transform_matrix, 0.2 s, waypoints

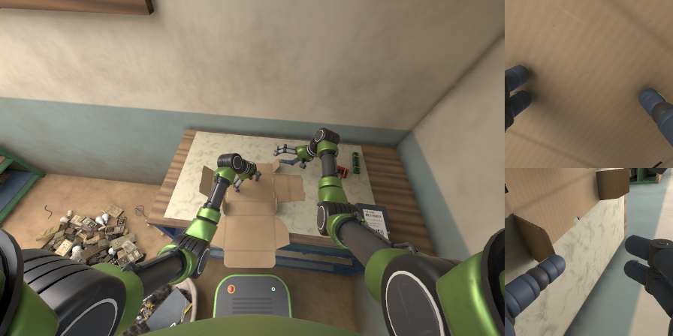R 664 -135 972, 16 88 -45, 8 44 89, 49, tips 0 -29 144, 12 38 146, -12 38 146. L 568 23 887, 1 0 -100, 46 -89 0, 92, tips 0 52 145, 12 -56 146, -12 -57 146. Base. Head 0 56. Camera 101 -1 1719, 56 0 -83, 0 -100 0
right matrix: -0.984 0.076 0.162 0.664 0.179 0.444 0.878 -0.135 -0.005 0.893 -0.450 0.972; gripper: 0.049; thumb: 0.000 -0.029 0.144; index: 0.012 0.038 0.146; middle: -0.012 0.038 0.146
left matrix: 0.886 0.463 0.009 0.568 0.463 -0.887 0.005 0.023 0.010 0.000 -1.000 0.887; gripper: 0.092; thumb: 0.000 0.052 0.145; index: 0.012 -0.056 0.146; middle: -0.012 -0.057 0.146
base: 0.000 0.000 0.000
head: 0.000 0.979

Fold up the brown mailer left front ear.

right matrix: -0.984 0.080 0.160 0.664 0.179 0.430 0.885 -0.085 0.002 0.899 -0.438 0.962; gripper: 0.057; thumb: 0.000 -0.037 0.146; index: 0.012 0.036 0.146; middle: -0.012 0.038 0.147
left matrix: 0.886 0.463 0.003 0.566 0.463 -0.886 -0.001 0.023 0.002 0.002 -1.000 0.875; gripper: 0.090; thumb: 0.000 0.054 0.146; index: 0.012 -0.053 0.147; middle: -0.012 -0.053 0.147
base: 0.000 0.000 -0.001
head: 0.002 0.978
